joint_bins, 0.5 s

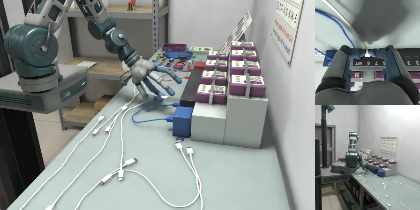R joints 51 -120 32 128 40 1 17, 494 126 858, 69 -1 -73, 52 70 48, 84, tips 0 -20 157, 20 0 157, 0 83 157, -87 0 158. Torso joints 575. Base. Camera 743 -795 1276, -26 86 -44, 96 28 -1

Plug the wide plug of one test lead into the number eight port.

122 151 137 117 123 118 107 110 128 128 128 128 128 128 128 128 128 128 128 128 128 128 128 128
